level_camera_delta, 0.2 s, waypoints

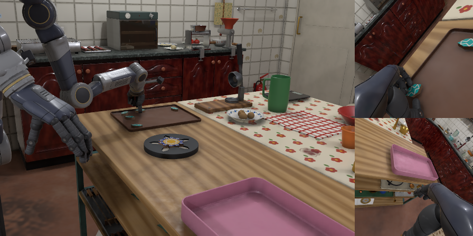R -230 286 646, 0 100 0, 100 0 -8, 96, tips 15 -12 123, 21 106 124, 4 106 125, -13 107 122, -28 104 102. L -163 490 1573, 0 100 0, 15 0 -99, 18, tips 17 -24 106, 17 -70 108, 6 -43 74, -10 -40 66, -21 -39 60. Base. Camera 497, 1 31 95, 100 -2 0

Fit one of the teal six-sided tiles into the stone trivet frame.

R500500500500500500500 L500502494500500500493t500495500i501506500m500500499r500500500l500500500 B500500500
